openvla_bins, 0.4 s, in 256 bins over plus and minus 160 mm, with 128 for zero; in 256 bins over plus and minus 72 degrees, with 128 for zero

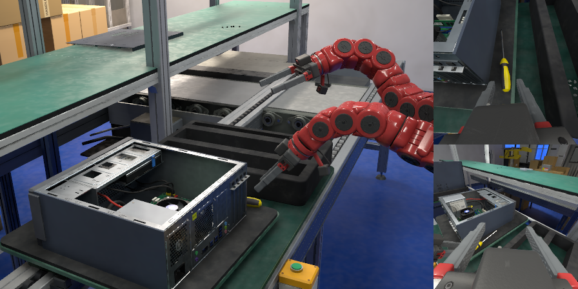R 149 -165 1421, -90 41 -13, -28 -33 90, 80. L 119 100 1319, -59 63 51, 36 -36 86, 42. Camera 1518, -1 -92 -38

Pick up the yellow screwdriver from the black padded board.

128 128 128 128 128 128 255 122 154 139 128 127 128 118
